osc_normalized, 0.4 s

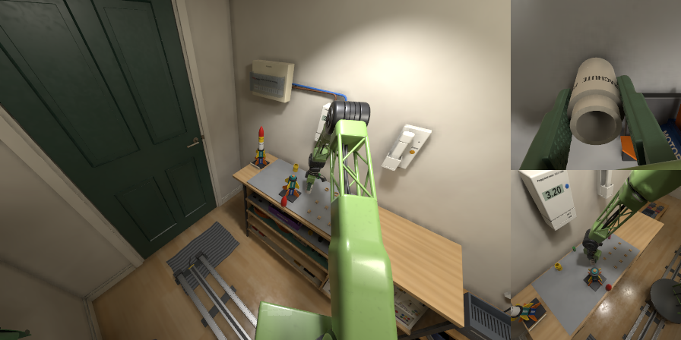R 949 -9 61, 0 0 -100, -96 29 0, 40. Base. Camera 25 210 931, 76 14 -63, 18 -98 0

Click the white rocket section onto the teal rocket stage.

[-0.002, 0.005, 0.465, 0.000, 0.000, 0.000, 0.41, 0.000, 0.000, 0.000]
